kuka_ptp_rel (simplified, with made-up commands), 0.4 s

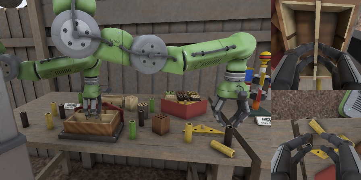R joints 42 -5 66 36 139 120 -17, 422 -505 123, 0 0 -100, -40 92 0, 22, tips 18 -19 147, 18 19 146, -18 19 146, -18 -19 146. L joints -39 -46 63 81 44 -125 107, 284 32 77, -3 2 -100, -91 -42 2, 3, tips 18 10 146, 18 -9 147, -18 -9 147, -18 9 146. Torso joints 801. Base. Camera -198 -526 404, 80 53 -29, 55 -84 -2

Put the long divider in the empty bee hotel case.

R: GRIP(22.3)
L: PTP_REL {A1 -0.07, A2 0.79, A3 -1.39, A4 -0.59, A5 -1.13, A6 1.88, A7 -1.06}
L: GRIP(4.2)
L: SET_thumb({thumb_x 0.0, thumb_y 11.0, thumb_z 4.8})
L: SET_index({index_x 0.0, index_y -13.6, index_z 5.3})
L: SET_middle({middle_x 0.0, middle_y -13.6, middle_z 5.2})
L: SET_ring({ring_x 0.0, ring_y 14.8, ring_z 6.6})
